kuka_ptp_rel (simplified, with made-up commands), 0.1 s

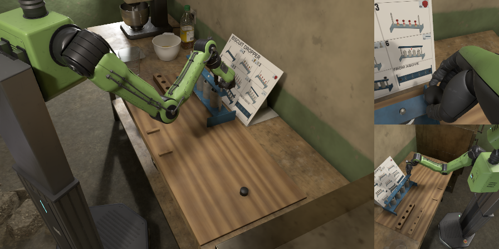R joints 30 19 95 -100 72, 599 -317 224, 23 29 -93, 33 -92 -20, 27, tips 13 26 124, 25 68 125, 6 67 124, -10 41 60. Torso joints 887. Base. Camera -378 -855 969, 60 45 -66, 60 -80 0

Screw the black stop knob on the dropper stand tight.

PTP_REL {A1 -0.04, A2 0.03, A3 0.00, A4 0.60, A5 -2.56}
GRIP(31.5)
SET_thumb({thumb_x -0.2, thumb_y -2.0, thumb_z 0.2})
SET_index({index_x 0.1, index_y 1.7, index_z 0.0})
SET_middle({middle_x 0.0, middle_y 1.7, middle_z 0.3})
